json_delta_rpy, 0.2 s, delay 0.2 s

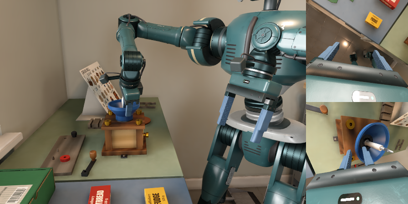R 346 -341 175, -19 -41 -89, -36 -82 45, 32. L 351 92 232, 30 -11 -95, -34 -94 0, 102. Base. Camera 845 333 444, -66 -70 -28, -73 68 0

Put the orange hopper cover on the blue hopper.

{"right": {"position": {"x": 9.9, "y": -30.3, "z": 31.3}, "rotation": {"roll": 0.5, "pitch": -1.9, "yaw": 4.1}}}
